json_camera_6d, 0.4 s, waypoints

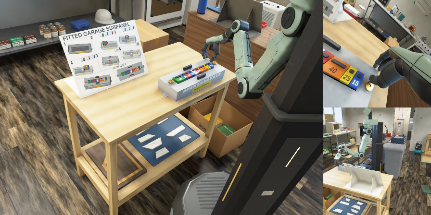R 283 -296 1491, -10 76 64, -66 -54 53, 28, tips 26 35 147, 31 82 150, 8 83 149, -13 48 80. Base. Camera 797, 10 -76 -64
{"arm": {"position": [0.283, -0.296, 1.491], "rotation": [-0.748, 0.370, -0.552, -0.657, -0.537, 0.530], "gripper": 0.028, "thumb": [0.026, 0.035, 0.147], "index": [0.031, 0.082, 0.150], "middle": [0.008, 0.083, 0.149], "ring": [-0.013, 0.048, 0.080]}, "base": [0.000, 0.000, 0.000]}

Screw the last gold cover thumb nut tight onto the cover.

{"arm": {"position": [0.307, -0.281, 1.478], "rotation": [-0.746, 0.373, -0.552, -0.658, -0.543, 0.523], "gripper": 0.030, "thumb": [0.019, 0.032, 0.148], "index": [0.031, 0.082, 0.150], "middle": [0.008, 0.083, 0.149], "ring": [-0.013, 0.048, 0.078]}, "base": [0.000, 0.000, 0.000]}
